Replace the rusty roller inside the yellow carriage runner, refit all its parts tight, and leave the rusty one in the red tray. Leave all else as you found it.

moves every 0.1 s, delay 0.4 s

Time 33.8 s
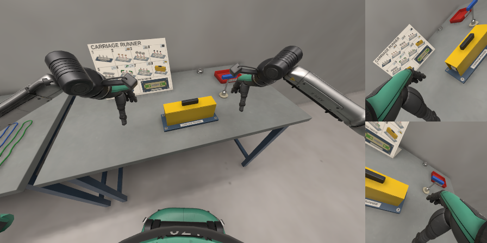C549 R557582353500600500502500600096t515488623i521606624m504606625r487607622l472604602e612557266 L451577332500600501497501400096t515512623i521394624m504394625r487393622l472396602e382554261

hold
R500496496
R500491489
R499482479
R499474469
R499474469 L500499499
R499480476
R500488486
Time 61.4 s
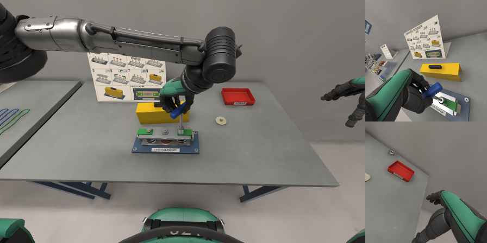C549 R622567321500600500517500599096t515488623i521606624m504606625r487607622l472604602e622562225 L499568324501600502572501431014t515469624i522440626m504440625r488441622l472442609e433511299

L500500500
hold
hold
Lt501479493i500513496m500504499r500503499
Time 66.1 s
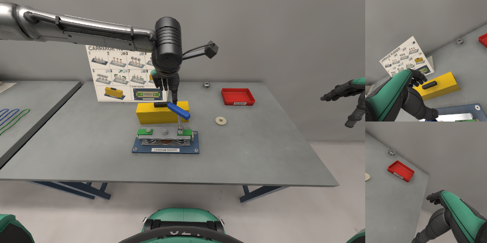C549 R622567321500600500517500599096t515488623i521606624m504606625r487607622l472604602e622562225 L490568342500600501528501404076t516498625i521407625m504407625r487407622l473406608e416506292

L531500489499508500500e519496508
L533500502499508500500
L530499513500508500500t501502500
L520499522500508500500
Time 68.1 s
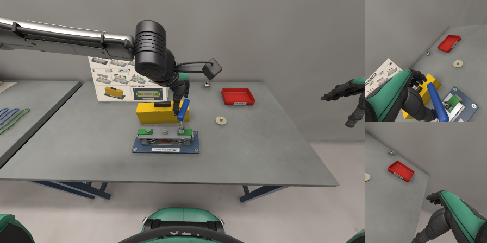C549 R622567320500600500517500599096t515488623i521606624m504606625r487607622l472604602e622562225 L503567328501600501468501405077t514499624i521407625m504407625r487407622l473406608e412507290

L490499525501508499500t501498501
L479499517501507499500t500497501
L474500506500507500500
L474500492500508500500t499498500
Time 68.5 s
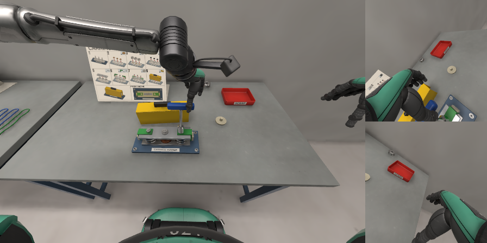C549 R622567320500600500517500599096t515488623i521606624m504606625r487607622l472604602e622562225 L511567335500600500457500410080t515502624i521407625m504407625r487407622l473406608e417508293

L479499481500508500500e474501484
L489499472500508500500e479500486
L500499469500508500500e487500491
L510500472500508500500t499502499e498499498
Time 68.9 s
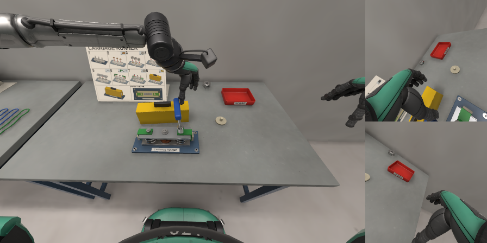C549 R622567320500600500517500599096t515488623i521606624m504606625r487607622l472604602e622562224 L504567341501600500448501414077t516499625i521407625m504407625r487407622l473406608e411511291

L516500479499508500500t500499500i500503500m500503500r500503500l500501501e505498503
L516500486499508500500t501494500m500502500e506497504
L512500491500508500500t502485501i500508501m500505500r500505500l500504501
L509499493500508500500t502476499i500512501m500507500r500505500l500505501
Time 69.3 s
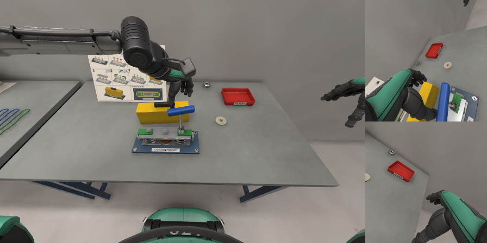C549 R622567321500600500517500599096t515488623i521606624m504606625r487607622l472604602e622562225 L500567330501600501437502422075t515498625i521407625m504407625r487407622l473406608e402512286

L507500494500508500500t502478498i500511500l500504501
L506499495500508500500t502483497i500508499
L505499496500508500500t500511500i500499499m500504500r500505500l500503500
L504500497500508500500t499518501
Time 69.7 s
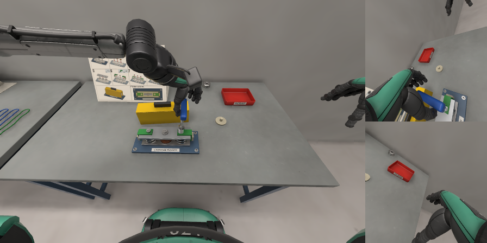C549 R622567321500600500517500599096t515488623i521606624m504606625r487607622l472604602e622563225 L505567324501600501428501430063t515490625i521413626m504411625r487410622l473409608e404511287

L503500497500507500500t499516501i500499500m500505500r500506500l499503500
L502500498500504500500t499503500m500503500l500504500
L499500499t500496500i500503500l500503500
L491501498500496499500t500494500i500503500m500503500r500503500l500504500
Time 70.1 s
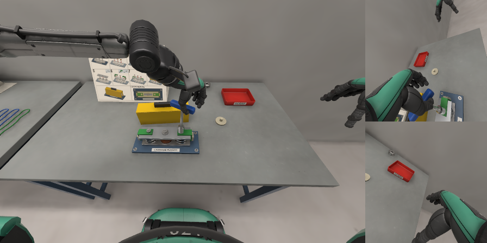C549 R622567321500600500517500599096t515488623i521606624m504606625r487607622l472604602e622562225 L508567322501600501420501439045t516479624i521421625m504417625r487415622l473414609e405512288

L482502496500490499500t500497500i500502500m500501500r500505500l500505500
L476503503500486500500t501488498i500506499m500504499r500505500
L477503510500486500500t500496500i500503500m500504500l500503500
L486502509499491500500t500493500i500504500m500503500
